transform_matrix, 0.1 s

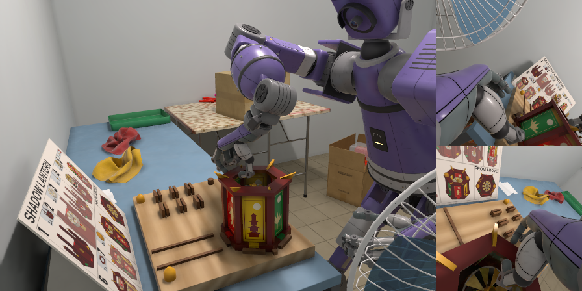R 496 -6 163, 1 3 -100, 53 -85 -2, 20, tips 18 22 107, 17 69 108, 6 45 62, -10 43 56. L 340 229 113, 57 -82 -7, -81 -57 11, 70, tips 15 -4 124, 21 -89 126, 4 -89 125, -12 -90 122. Base. Camera 777 644 486, -33 -89 -32, -93 37 -5
right matrix: 0.851 0.525 0.006 0.496 0.525 -0.851 0.028 -0.006 0.020 -0.021 -1.000 0.163; gripper: 0.020; thumb: 0.018 0.022 0.107; index: 0.017 0.069 0.108; middle: 0.006 0.045 0.062; ring: -0.010 0.043 0.056
left matrix: 0.131 -0.815 0.565 0.340 0.001 -0.570 -0.822 0.229 0.991 0.108 -0.074 0.113; gripper: 0.070; thumb: 0.015 -0.004 0.124; index: 0.021 -0.089 0.126; middle: 0.004 -0.089 0.125; ring: -0.012 -0.090 0.122
base: 0.000 0.000 0.000

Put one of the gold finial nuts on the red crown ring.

right matrix: 0.851 0.525 0.006 0.496 0.525 -0.851 0.029 -0.006 0.020 -0.021 -1.000 0.169; gripper: 0.023; thumb: 0.017 0.020 0.106; index: 0.016 0.073 0.107; middle: 0.006 0.045 0.069; ring: -0.010 0.041 0.061
left thumb: 0.015 -0.005 0.124
